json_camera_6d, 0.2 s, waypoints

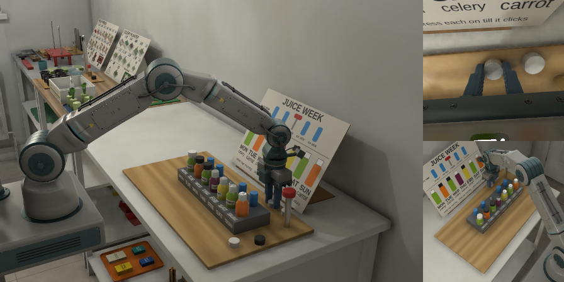R 185 183 1406, 0 92 38, 50 33 -80, 28. Base. Camera 1576, 1 -92 -38
{"arm": {"position": [0.185, 0.183, 1.406], "rotation": [0.865, -0.195, 0.462, 0.501, 0.329, -0.800], "gripper": 0.028}, "base": [0.000, 0.000, 0.000]}

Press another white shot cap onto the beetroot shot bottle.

{"arm": {"position": [0.185, 0.183, 1.406], "rotation": [0.867, -0.196, 0.459, 0.499, 0.335, -0.799], "gripper": 0.000}, "base": [0.000, 0.000, -0.001]}
